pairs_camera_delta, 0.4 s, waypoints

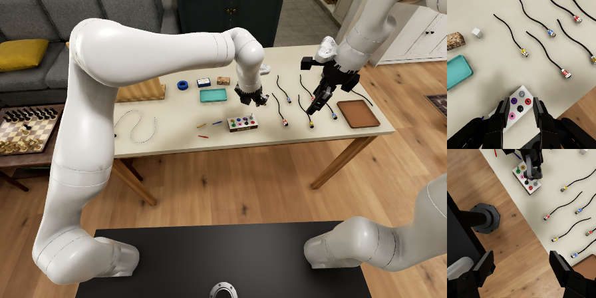R 283 -149 592, -13 46 88, 46 -75 46, 85. L 119 -198 782, 21 18 96, 87 41 -27, 39. Camera 693, 0 -54 -84

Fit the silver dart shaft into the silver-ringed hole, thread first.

R: position x=+0 y=+0 z=+0 | L: position x=-4 y=-7 z=-28 rotation rx=+0.1 ry=-0.3 rz=+0.3 grip=+47
